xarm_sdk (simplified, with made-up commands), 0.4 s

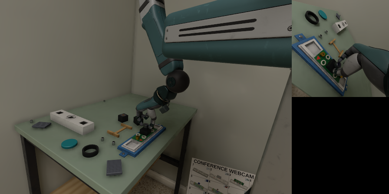R 348 61 862, 12 -19 -97, 88 47 2, 15, tips 15 25 125, 15 67 125, 7 43 71. Base. Camera -107 387 1133, 79 -55 -26, -55 -83 8
arm.set_servo_cartesian([347.8, 60.6, 861.8, 178.9, 13.3, 117.8])
arm.set_gripper_position(135)
arm.move_thumb(14.7, 25.2, 124.7)
arm.move_index(15.5, 67.4, 125.4)
arm.move_middle(6.9, 43.5, 71.2)
base.move(0.0, 0.0, 0.0)

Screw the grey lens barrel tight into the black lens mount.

arm.set_servo_cartesian([346.0, 62.4, 861.6, 179.4, 26.8, 134.9])
arm.set_gripper_position(54)
arm.move_thumb(15.3, 32.2, 124.7)
arm.move_index(15.5, 63.5, 124.4)
arm.move_middle(5.9, 43.5, 74.6)
